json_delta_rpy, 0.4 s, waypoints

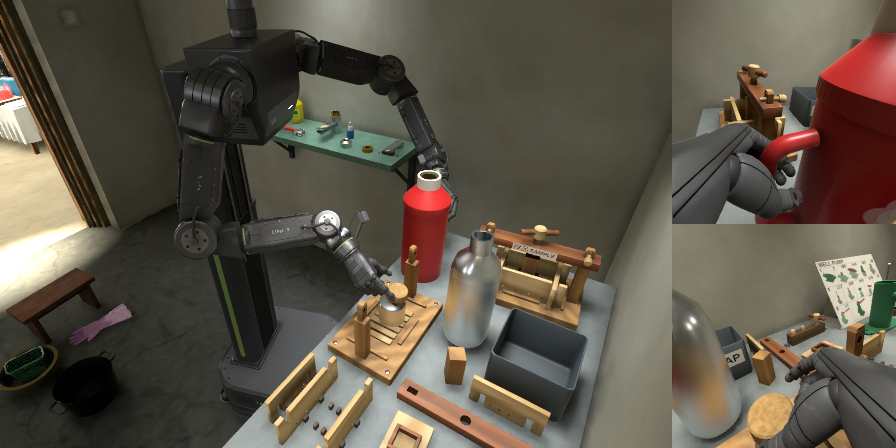R 462 -258 138, 71 23 -66, 30 -95 0, 52, tips 12 -5 105, 13 83 105, 5 37 62, -8 34 55, -18 33 50. L 544 50 142, -29 -69 -67, -92 39 0, 12, tips 12 -27 105, 18 -52 105, 3 -51 105, -10 -52 102, -23 -53 92. Base. Camera 553 -933 769, -25 79 -56, 96 27 -5

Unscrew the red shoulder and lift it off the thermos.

{"right": {"position": {"x": 28.5, "y": 13.0, "z": 67.8}, "rotation": {"roll": 0.1, "pitch": 0.2, "yaw": 11.6}, "thumb": {"thumb_x": -0.2, "thumb_y": 0.2, "thumb_z": 0.0}, "index": {"index_x": 0.1, "index_y": 0.6, "index_z": 0.0}, "middle": {"middle_x": 0.0, "middle_y": -0.1, "middle_z": -0.4}, "ring": {"ring_x": 0.0, "ring_y": 0.0, "ring_z": 0.4}, "little": {"little_x": 0.0, "little_y": 0.0, "little_z": 0.5}}, "left": {"position": {"x": -0.2, "y": 0.1, "z": 0.1}, "thumb": {"thumb_x": 0.1, "thumb_y": 0.2, "thumb_z": 0.0}, "index": {"index_x": 0.0, "index_y": 0.4, "index_z": 0.3}, "ring": {"ring_x": 0.0, "ring_y": 0.2, "ring_z": -0.1}, "little": {"little_x": 0.1, "little_y": 0.0, "little_z": 0.0}}, "base": {"forward": 0.0, "left": 0.1, "turn_left": 0.0}}
